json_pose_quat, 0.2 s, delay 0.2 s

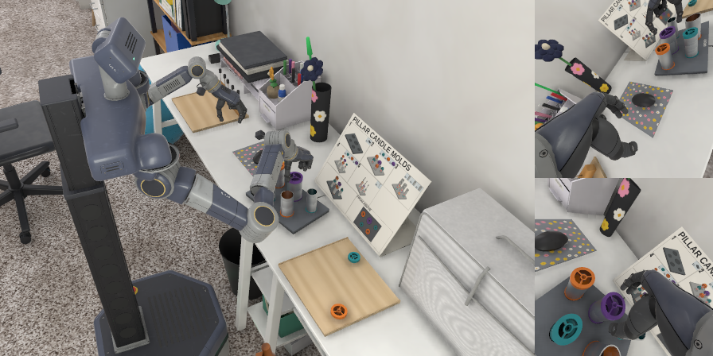R 563 -26 131, 0 0 -100, 88 47 0, 65, tips 15 6 124, 24 87 126, 6 87 125, -10 41 59, -22 41 53. L 442 330 162, 0 -1 -100, -91 42 0, 55, tips 15 -12 125, 24 -82 125, 6 -81 125, -10 -40 66, -22 -39 59. Base. Camera -19 -1336 1323, 26 72 -65, 94 -35 -1
{"right": {"position": [0.563, -0.026, 0.131], "rotation": [0.002, 0.513, 0.858, 0.000], "gripper": 0.065, "thumb": [0.015, 0.006, 0.124], "index": [0.024, 0.087, 0.126], "middle": [0.006, 0.087, 0.125], "ring": [-0.010, 0.041, 0.059], "little": [-0.022, 0.041, 0.053]}, "left": {"position": [0.442, 0.330, 0.162], "rotation": [0.003, 0.537, -0.843, 0.002], "gripper": 0.055, "thumb": [0.015, -0.012, 0.125], "index": [0.024, -0.082, 0.125], "middle": [0.006, -0.081, 0.125], "ring": [-0.010, -0.040, 0.066], "little": [-0.022, -0.039, 0.059]}, "base": [0.000, 0.000, 0.000]}

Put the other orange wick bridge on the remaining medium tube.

{"right": {"position": [0.549, -0.115, 0.134], "rotation": [0.000, 0.554, 0.833, -0.001], "gripper": 0.066, "middle": [0.006, 0.088, 0.125], "ring": [-0.010, 0.041, 0.065], "little": [-0.021, 0.040, 0.058]}, "left": {"position": [0.441, 0.330, 0.162], "rotation": [0.002, 0.537, -0.843, 0.001], "little": [-0.021, -0.039, 0.060]}}
